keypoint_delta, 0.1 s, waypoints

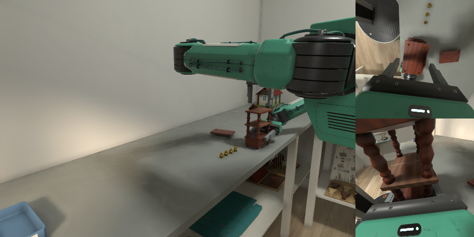R 354 327 985, -72 26 -64, -66 0 75, 72. L 352 168 985, -1 100 -1, -66 0 75, 82. Base. Camera 371, -1 23 97, 100 3 0

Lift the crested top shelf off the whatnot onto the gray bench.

R500503500493501509507500493 L501525501501501501502501502 B500500500
